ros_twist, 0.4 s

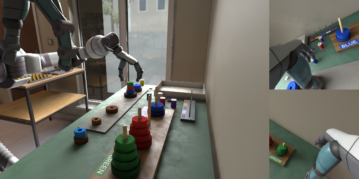R 785 -230 1214, 0 0 -100, 100 0 0, 119, tips 21 -14 152, 30 130 154, 6 130 155. L 677 500 1001, 0 0 -100, -97 -23 0, 75, tips 22 -10 153, 30 -106 154, 5 -106 154. Base. Camera 1054 -468 1246, -32 90 -29, 94 33 -1

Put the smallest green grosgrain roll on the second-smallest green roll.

right_twist: {linear: {x: 0.000, y: 0.000, z: 0.000}, angular: {x: 0.00, y: 0.00, z: 0.00}}
right_gripper: {position: 0.119}
right_thumb: {thumb_x: 0.000, thumb_y: 0.000, thumb_z: 0.000}
right_index: {index_x: 0.000, index_y: 0.000, index_z: 0.000}
right_middle: {middle_x: 0.000, middle_y: 0.000, middle_z: 0.000}
left_twist: {linear: {x: -0.050, y: 0.142, z: -0.016}, angular: {x: 0.00, y: 0.00, z: 0.08}}
left_gripper: {position: 0.075}
left_thumb: {thumb_x: 0.000, thumb_y: 0.000, thumb_z: 0.000}
left_index: {index_x: 0.000, index_y: 0.000, index_z: 0.000}
left_middle: {middle_x: 0.000, middle_y: 0.000, middle_z: 0.000}
cmd_vel: {linear: {x: 0.000, y: 0.000}, angular: {z: 0.000}}
